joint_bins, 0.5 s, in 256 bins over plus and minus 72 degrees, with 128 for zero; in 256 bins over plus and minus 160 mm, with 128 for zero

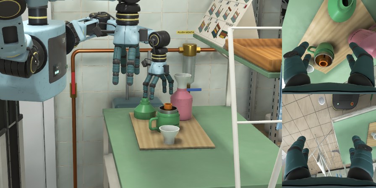R joints -8 133 27 110 -45 88 123, 391 -280 361, 0 0 -100, 0 100 0, 112, tips 19 -66 131, 19 66 131, -19 66 131, -19 -66 131. L joints 116 79 -121 112 -88 82 85, 423 364 145, 1 -1 -100, 60 80 0, 101, tips 18 59 131, 19 -58 131, -19 -59 131, -19 58 131. Torso joints 693. Base. Camera 578 -1491 632, -12 96 -26, 99 13 2

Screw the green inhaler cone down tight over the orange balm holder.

128 128 128 128 128 128 128 255 128 128 128 128 128 128 128 128 128 128 128 128 125 156 132 128 117 135 111 232 128 128 128 128 128 128 128 128 128 128 128 128 128 128 128 128
